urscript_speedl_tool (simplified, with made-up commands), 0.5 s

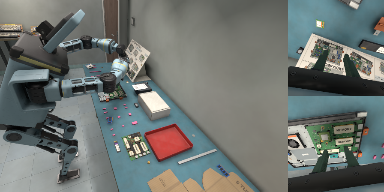R -178 635 1019, -25 96 -12, 52 3 -85, 43. L -111 606 1292, 26 95 17, -56 0 83, 43. Base. Camera 713, 5 58 81, 100 -9 0

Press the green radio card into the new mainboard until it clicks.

right: speedl(in_tool([-0.138, 0.230, 0.009, -0.08, 0.22, -0.88]), a=5)
right: rq_move(155)
left: speedl(in_tool([0.102, -0.121, 0.068, 0.00, 0.00, 0.00]), a=5)
left: rq_move(155)
set_base([0.000, 0.000, 0.000])
